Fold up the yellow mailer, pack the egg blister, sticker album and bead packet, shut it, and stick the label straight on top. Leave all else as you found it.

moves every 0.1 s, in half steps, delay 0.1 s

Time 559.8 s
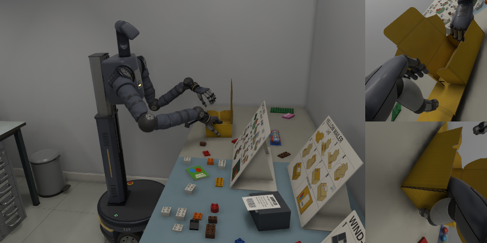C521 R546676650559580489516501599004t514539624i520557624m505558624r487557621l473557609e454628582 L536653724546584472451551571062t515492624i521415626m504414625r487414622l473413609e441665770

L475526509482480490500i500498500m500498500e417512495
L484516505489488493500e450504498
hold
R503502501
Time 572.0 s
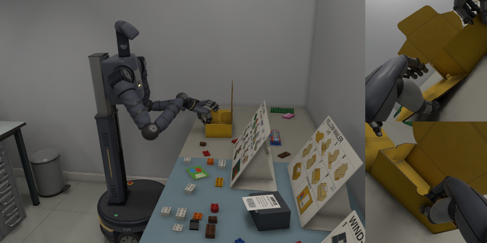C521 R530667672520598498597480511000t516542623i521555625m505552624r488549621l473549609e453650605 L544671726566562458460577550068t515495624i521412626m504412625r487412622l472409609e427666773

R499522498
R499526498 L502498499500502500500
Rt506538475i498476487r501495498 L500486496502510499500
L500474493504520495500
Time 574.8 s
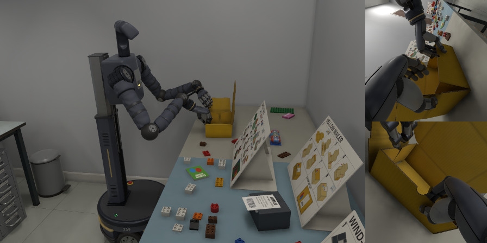C521 R529668671521598498597480511000t517543622i521555625m506552625r488549621l473549609e452650605 L537654713554570454522541588056t515488624i521417625m504417625r487417622l473415609e454653789

L507494561484494512500t500504500i500499500m500499500r500499500l500498500
L503490547492484521500t501500500l500499500
L500486531498478527500t500499500
L498486523501476528500t500499500r500501500l500501500
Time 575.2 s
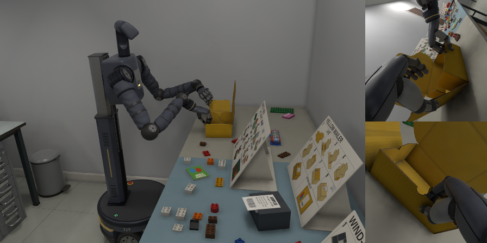C521 R529668671521598498597480511000t517543622i521555625m506552625r488549621l473549609e452650605 L537652725549571449511552584062t515492624i521416626m504415625r487415622l472413609e449652794

L497486518503476528500t500493500i500503500m500502500l500501500
L497486518503478528500t500498500i500502500l500501500
L499486517501478525500t501490500i500505500m500503500
L500488514502480522500t500501500i500499500m500501500
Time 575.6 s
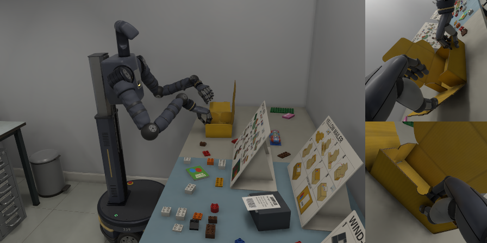C521 R529668671521598498597480511000t517543622i521555625m506552625r488549621l473549609e452650605 L535649729541581459486550585056t515488625i521418626m504417625r487416622l473414609e448649800

L501494509i500499500
L502500503500498504500m500499500
hold
L504502500
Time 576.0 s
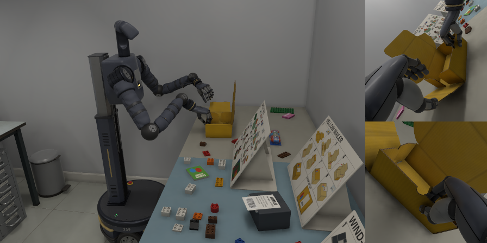C521 R529668671521598498597480511000t517543622i521555625m506552625r488549621l473549609e452650605 L535648731538585462476548584056t515488625i521417626m504417625r487416622l472414609e448647802

hold
Le500522474
Re500500496 Le498540447
Le499544434
Le501538433
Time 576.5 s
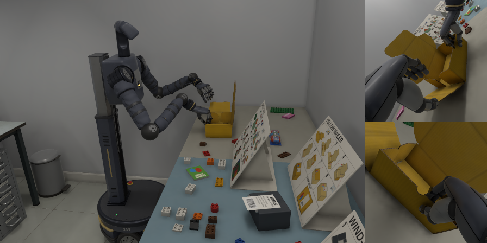C521 R529668671521598498597480511000t517543622i521555625m506552625r488549621l473549609e453649605 L535648731538584462477549584057t515489625i521417626m504417625r487416622l472414609e448651797

Le503534430
Le507530428
Le507522439
hold
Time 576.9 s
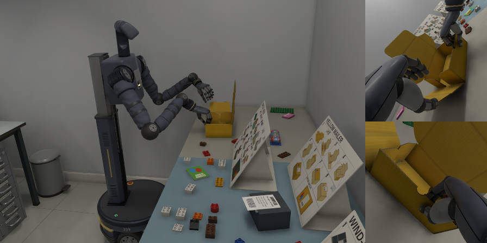C521 R529668671521598498597480511000t517543622i521555625m506552625r488549621l473549609e453649605 L535648731538584462477549584057t515489625i521417626m504417625r487416622l472414609e448659782

hold
hold
hold
L514504515498492513500i500501500m500501500r500501500l500501500
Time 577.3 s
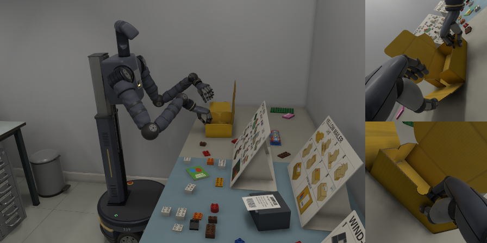C521 R529668671521598498597480511000t517543622i521555625m506552625r488549621l473549609e453649605 L535648731538584462476548584057t515489625i521417626m504417625r487416622l472414609e449660778

L523506530496484524500i500500499m500500501r500503500l500502500
L529506539494480528500t500492500i500504500m500502500l500502500
L530506540493480530500t500497500i500503500m500503500r500503500l500502500
L531506542492480533500t501488499i500507500m500504499e528486506
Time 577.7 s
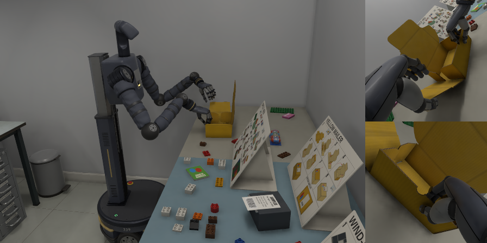C521 R529668671521598498597480511000t517543622i521555625m506552625r488549621l473549609e453649605 L538648736529588463462546580055t515488625i521418625m504417626r487418622l473416609e452658780

L532506544492478533500t500501500i500501500m500503500r500502500l500502500e526486505
L531508542494478532500
L533514538495480529500t499504500i500499500l500502500
L539546521495484522500l500501500
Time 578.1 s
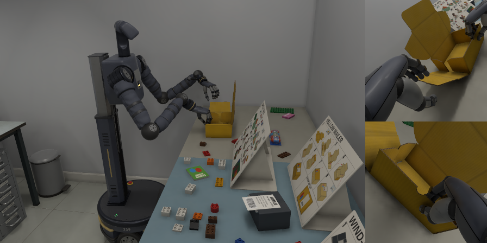C521 R529668671521598498597480511000t517543622i521555625m506552625r488549621l473549609e453649605 L543649745514591461440539570046t515483624i521422625m504421625r487420622l473418609e457655781

L541570498497490514500
L527550464
L510510440501498502500
L498488428
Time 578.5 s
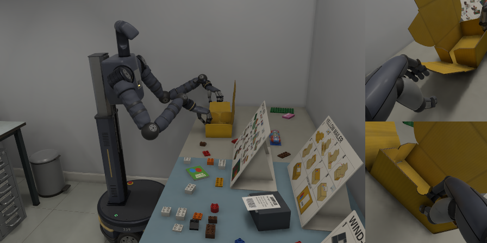C521 R529668671521598498597480511000t517543622i521555625m506552624r488549621l473549609e453649604 L550659745506591459430533564047t515484624i521422625m504422625r487421622l472419609e460654779

L494484429499500498500t500501500i500499500l500499500
L495488430495500496500
L495492435494500494500i500498500m500499500r500499500e494514459
L496496437493502493500e490514469
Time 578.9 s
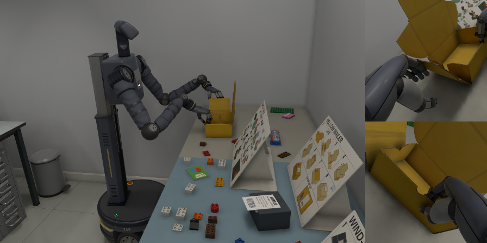C521 R529668671521598498597480511000t517543622i521555625m506552625r488549621l473549609e453649605 L549656730507591458430535563048t515485624i521422625m504422625r487421622l472419609e460656773

L497496443493500493500e489508493
L498500463495500496500e491504505
hold
hold
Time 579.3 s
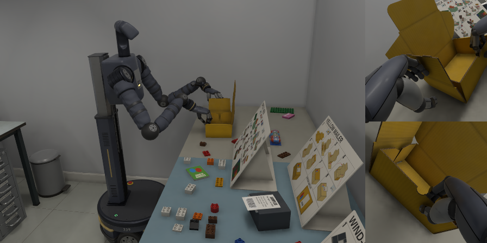C521 R529668671521598498597480511000t517543622i521555625m506552625r488549621l473549609e453649605 L547655719512588455433541562049t515485624i521421625m504421625r487420622l472418609e458658769

hold
Li501499501
hold
L506504501
L507504500
hold
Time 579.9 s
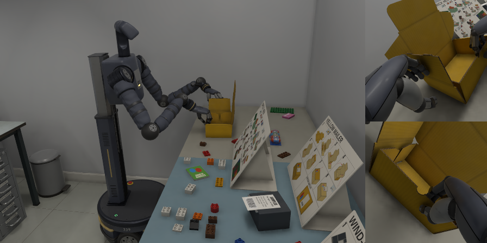C521 R529668671521598498597480511000t517543622i521555625m506552625r488549621l473549609e453649605 L547655719512588454433541562050t515485624i522420626m504421625r487420622l472418609e458658769

hold
Li500500499
L502504496t500501500i499499499m500499500l500499500
L501504483496502498500
R497524499 L500506469494504494500t500502500i500498500m500499500r500499500l500499500
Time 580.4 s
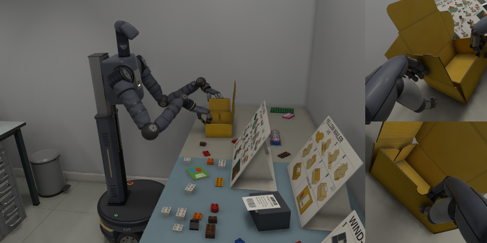C521 R529668671521598498597480511000t517543622i521555625m506552625r488549621l473549609e453649605 L548655718512588454433541562050t515486624i521421625m504420625r487420622l472418609e459658769

L500508462492506491500i500498500l500499500e492504495
L502510461492510491500i500498500e495500508
L503514463494516490500e505498504
L505518462495522489500t501499500m500501500r500501500l500501500
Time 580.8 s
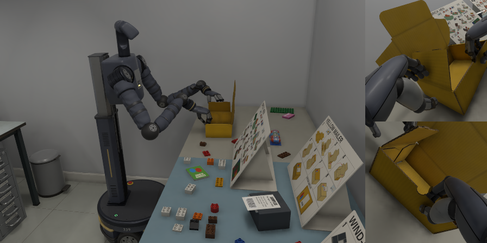C521 R529668671521598498597480511000t517544622i521556625m506553625r488549621l473549609e453649604 L547656711515584448439549563051t514487624i520422625m504420625r487419622l472417609e457659769

L507520465499530491500i502496501
L511520472506534494500i501499501
L512518481511534491500t500499500i501500501l500501500
L510516486511532488500i500499500r500501500
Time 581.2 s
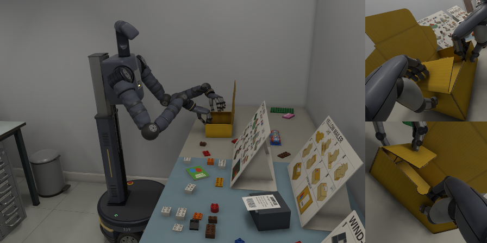C521 R529668671521598498597479511000t517544622i521556625m506553625r488549621l473549609e453649604 L548659704509584447458552575051t515486624i521420626m504422625r487420622l472418609e463656767

L508514490511530484500t500494500i500502500m500501501
L507512493512530481500t500499500i500501500m500499501l500501500
L509512495512528478500t500494499i500505499m500501500
L509510495512528478500t499500500i500501500r500503500l500503500
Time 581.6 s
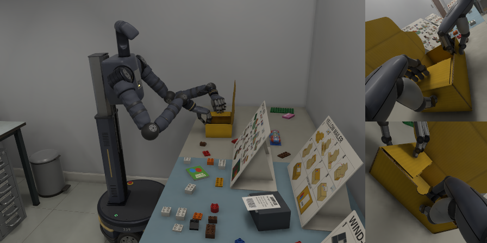C521 R529668671521598498597479511000t517544622i521556625m506553625r488549621l473549609e453649604 L550662703509587452483549585048t515484624i521421626m504422625r487421622l472419609e471651767

L509512495513528480500t500501500i500501500r500501500l500501500
L509510495513528480500
L507512493512528478500
L507512493513524480500t500499500r500502500l500502500
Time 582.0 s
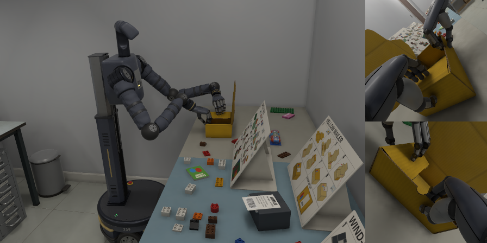C521 R529668671521598498597479511000t517544622i521556625m506553625r488549621l473549609e453649604 L551663702514589457509542590047t515484624i521422625m504422625r487422622l472420609e476646766

L509520492523514491500t500499500i500501500r500501500l501500500
L511528491531502500500t500497500m500503500r500503500l500502500
L507528493532494502500t500493499i500504499m500501500r500504500l500504500
L503524498529494501500
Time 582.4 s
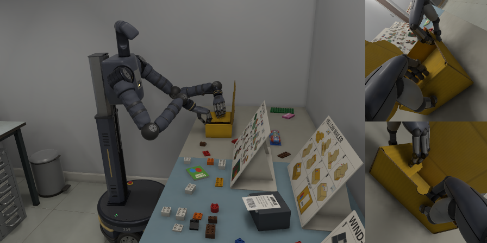C521 R529668671521598498597479511000t517544622i521556625m506553625r488549621l473549609e453649604 L552668701516595472519525595046t515483624i521422625m504424625r487424622l473422609e481642764

L503520501526494500500t501493500i500505500m500501500r500504500l500504500
L504516500523494500500t501495500i500504500
L504514500522496498500i500504500m500502500l500502500
L504514502521496499500t501494499i500505500m500502500r500502500l500502500
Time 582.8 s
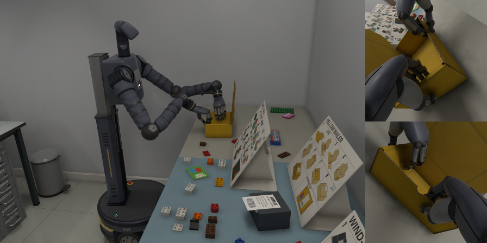C521 R529668671521598498597479511000t517544622i521556625m506553625r488549621l473549609e453649604 L553671702518598491515506599038t515478624i521425625m504425625r488428622l472426609e483640763

L504512502517496501500t501493499i500506500m500503500r500502500l500502500
L504508502514498500500t500493499m500503500r500503500l500502500
L502506503509498499500t500493499i500506499m500503500l500503500
L502506503t500492499i500506499m500504500r500503500l500503500
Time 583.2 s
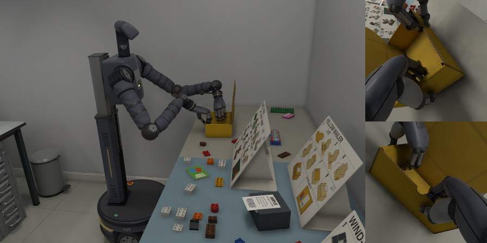C521 R529668671521598498597479511000t517544622i521556625m506553625r488549621l473549609e453649604 L553672703518598503513494599030t515473623i521429625m504428625r488431622l472429609e484639762

L503506505501500502500t501491498i500507498r500503500l500503500
Lt501491498i500508499m500504499l500503500
L504504502t501490497i500509498m500504499r500503500
L503504505t501489497i500510498m500504499r500503499l500502500
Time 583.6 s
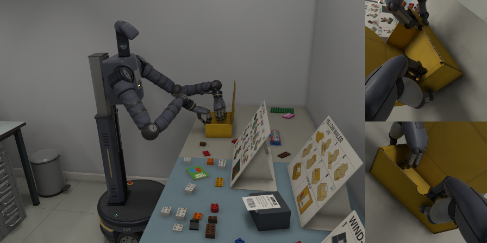C521 R529668671521598498597480512000t517544622i521556625m506553625r488549621l473549609e453649604 L553673703518598504512493599023t515470623i521432625m504432625r488434622l472432609e484639763

L504504507t501488497i499510498m500504499r500504499
L504504507500500500500t501487497i499511498
Lt501486496i499512497m500505499l500501500
Lt502485496i500513497m500506499l500502500
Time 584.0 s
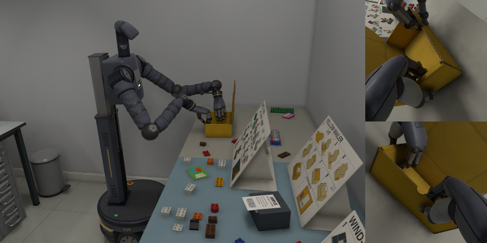C521 R529668672521598498597479512000t517544622i521556625m506553625r488549621l473549609e453649605 L553673704518598504513494599021t515468623i521432625m504432625r487435622l472434609e484639763

Lt502483495i500514496r501504499
Lt502482494i500515496m501507498
Lt502480493i499516495l501502500
hold
Lt502478492i499516495m500508497r500504499
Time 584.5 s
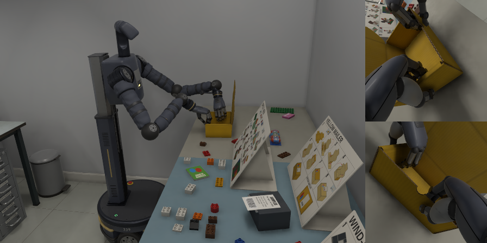C521 R529668672521598499597479512000t517544622i521556625m506553625r488549621l473549609e453649605 L553673704518598504513494599020t515468623i521433625m504434625r488436622l472436609e484639763

hold
Lt502476491i500518495
Lt502475490m500508497r500504499
hold
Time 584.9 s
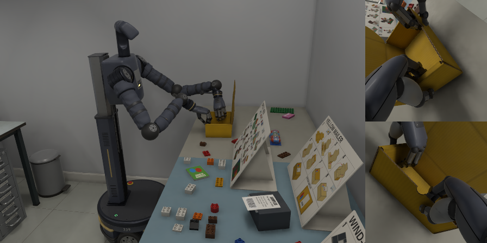C521 R529668672521598498597480512000t517544622i521556625m506553625r488549621l473549609e453649605 L553673705518598504513494599016t515467623i521436625m504436624r488437622l473437609e484639763

Lt503474489i499516494m500507498r500504499l500501500
hold
Lt503474489i499515494m500506498r500503499l500502500
Lt504475489i499514495m500506499l500502500
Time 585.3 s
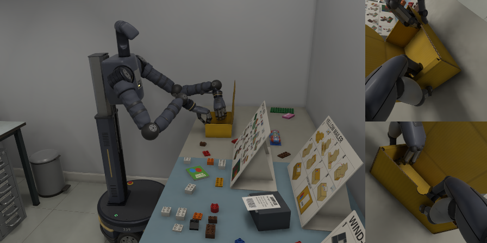C521 R529668672521598498597480512000t517544622i521556625m506553625r488549621l473549609e453649605 L553673706518598504512493599005t515461622i521442623m504441623r488440621l473438609e484639764

Lt504474488r500503499l500502500
L501500494t504472487i498516494m501507498l500502500
L502500496t504471486i498517493m501508497l500503500
L502500496t505469484i499518492m501509496
Lt505468484i500519492m500510496r501503499
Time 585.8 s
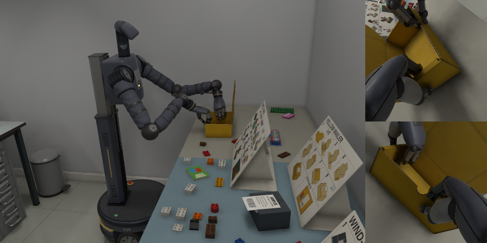C521 R529668672521598498597480512000t517544622i521556625m506553625r488549621l473549609e453649605 L553673706518598504512493599004t515461622i520442624m504442624r487441621l473442609e484639764

Lt505468483l500503499
Lt505467482i497520491m500510495
Lt505465481m501510495r500503499
Lt505464480m501511495
Lt505464479i496521490l501502500
hold
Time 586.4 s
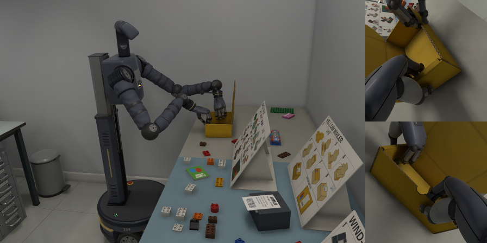C521 R529668672521598498597480512000t517544622i521556625m506553625r488549621l473549609e453649605 L553673705518598504512493599003t516461623i524443624m504442624r488442620l473443609e484638764

hold
hold
L502504496497500488500
L503508498493500474500t505469484i500518492m501510495l501501499
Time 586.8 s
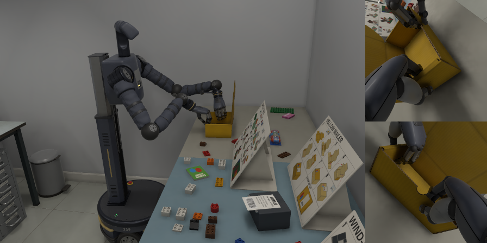C521 R529668672521598498597480512000t517544622i521556625m506553625r488549621l473549609e453649605 L553673705519598504513493599003t515461623i520443624m504442624r488442620l472443610e484638764

L503510498492500468500t505472486i500515493m501509495
L504514500491502466500t504475488i501514494m500508495r500502500
L507518500490502464500t504477490i501513495m500508496
L508522502491500463500t503478491i500511496m500507496l500501500
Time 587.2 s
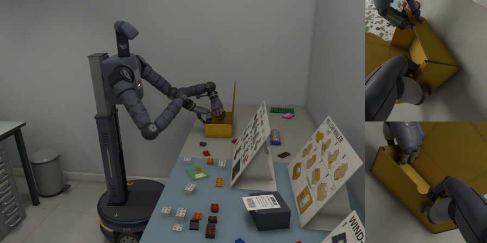C521 R529668672521598498597479512000t518544622i521556626m506553625r488549621l473549609e453649605 L553673705541591497513497599004t515462623i521443624m504443624r488442621l473443609e477645769

L508522502492500465500t503479491
L509524504493500469500r500503499l500501500
L509528504496500482500t502480492i500510497
L510532501497500492500t502481493l501502499
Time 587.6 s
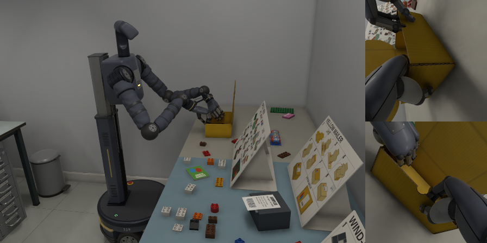C521 R529668672521598498597479511000t518544622i521556626m506553625r488549622l473549609e453649605 L554674705562578492514500599004t515462623i520443624m504443623r487442621l472442609e468651774

Rt504536477 L510536501
L508542502t503478491i500510496m500503500
L508548502502500499500l500501500
L508552502
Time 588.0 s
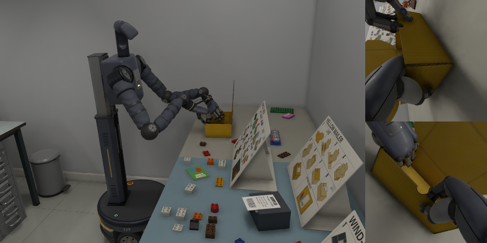C521 R529668672521598498597479511000t518544622i521556626m506553625r488549622l473549609e453649605 L554675705563577491513501599004t514463623i520444624m504443623r487443621l472443609e466652774

L508552502
hold
hold
R509506499499500503500
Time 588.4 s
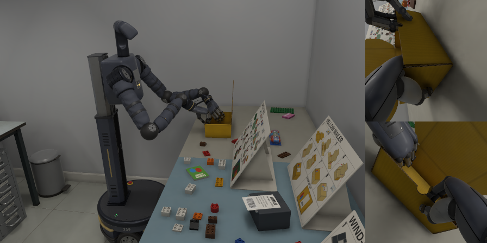C521 R529668672521598498597479511000t518545622i521557626m506553625r488549622l473549609e453649605 L554676705563577491513501599004t513463623i520444624m504443624r487443621l472443609e466652774

hold
L508550505
R509508499 L508550505
R509506499
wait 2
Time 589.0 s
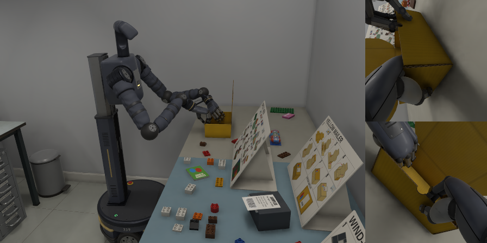C521 R529667672521598498597479512000t518544622i521556626m506553625r488549621l473549609e453649605 L554676705563577491513501599004t513463623i520444624m504443624r487442621l472443609e466652774

R509506499500500500500
hold
R509506499499500503500
hold
hold
